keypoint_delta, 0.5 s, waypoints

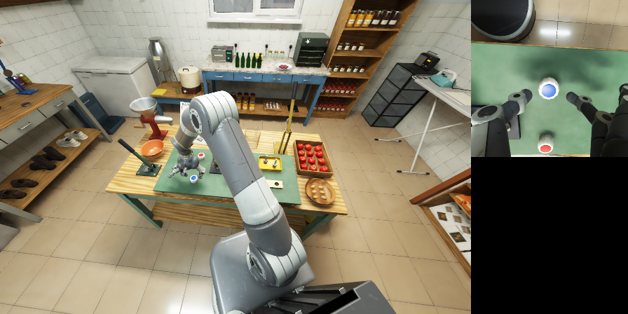R -258 783 538, -4 100 1, -99 -4 10, 65, tips 0 -45 175, 30 124 157, 0 43 178, -30 123 159. Base. Head -19 49. Camera 896, 0 75 66, 100 0 0

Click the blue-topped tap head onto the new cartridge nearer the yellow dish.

R501537500504499500495499500t500500500i500500500m500500500r500503498 B500500500 E500500
